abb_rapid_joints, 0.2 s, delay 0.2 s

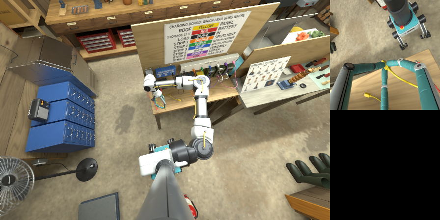R joints 94 25 -102 101 113 -102 43, 438 -107 109, -44 -27 -86, 72 46 -52, 5, tips 0 -5 196, 10 5 198, -10 5 198. Torso joints 423. Base. Camera 41 -20 1043, 36 -9 -93, -24 -97 0
MoveAbsJ [94.3,25.1,-101.8,100.9,112.8,-101.8,43.4], vmax, fine, tool0;
g_MoveTo 5.5;
Set_thumb [0.0,-5.5,196.5];
Set_index [9.7,4.8,198.0];
Set_middle [-10.1,4.7,197.9];
Set_torso [423.0];
Set_base [0.0,0.0,0.0];

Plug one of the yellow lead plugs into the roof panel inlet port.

MoveAbsJ [110.4,16.9,-108.2,114.2,107.8,-101.0,10.9], vmax, fine, tool0;
g_MoveTo 10.1;
Set_thumb [0.0,-1.5,195.5];
Set_index [-16.3,-0.2,187.0];
Set_middle [16.9,-0.3,186.9];
Set_torso [426.5];
